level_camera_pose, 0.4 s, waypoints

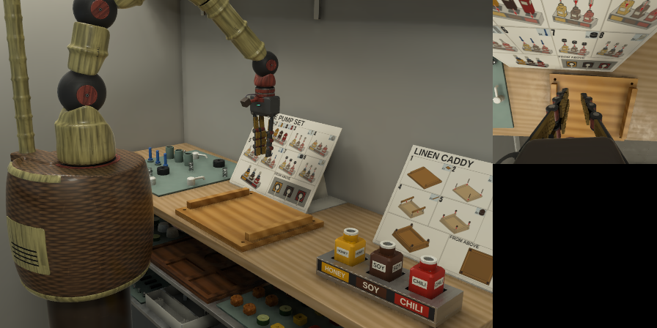R 59 471 1805, 0 100 -1, 67 0 -74, 26. Base. Camera 664, 0 28 96, 100 0 0
R515618701500600499567500426026 B500500500

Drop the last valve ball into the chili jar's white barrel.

R499617737499600500567501426026
